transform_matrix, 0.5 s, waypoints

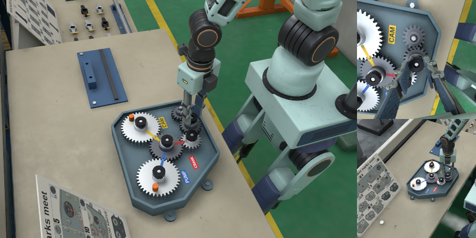R 299 -32 101, 0 0 -100, -91 -41 1, 31. Base. Camera 605 551 828, -27 -60 -75, -94 34 7
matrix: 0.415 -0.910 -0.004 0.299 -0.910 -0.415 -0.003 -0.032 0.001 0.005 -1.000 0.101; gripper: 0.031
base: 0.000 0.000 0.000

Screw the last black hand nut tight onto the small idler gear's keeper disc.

matrix: 0.415 -0.910 -0.002 0.299 -0.910 -0.415 -0.003 -0.032 0.001 0.003 -1.000 0.101; gripper: 0.046
